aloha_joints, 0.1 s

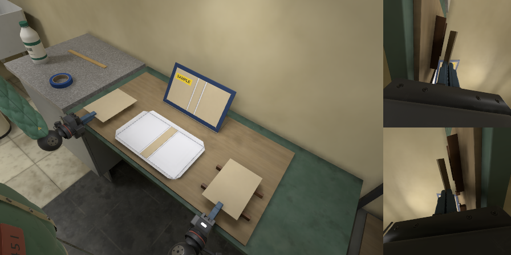R joints 57 41 -120 120 -53 -87 25, 584 -87 56, 98 21 -2, -2 0 -100, 1. L joints 46 86 -119 118 -69 -82 55, 439 596 55, 98 21 -2, 2 0 100, 1. Torso joints 857. Camera 260 -231 812, 48 47 -74, 76 -65 7
[0.810, 1.506, -2.080, 2.065, -1.200, -1.439, 0.968, 0.01, 1.003, 0.710, -2.095, 2.097, -0.922, -1.517, 0.437, 0.01, 0.857]

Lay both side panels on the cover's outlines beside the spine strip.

[0.822, 1.474, -2.069, 2.129, -1.143, -1.438, 0.876, 0.00, 0.980, 0.614, -2.061, 2.095, -0.860, -1.563, 0.359, 0.00, 0.858]
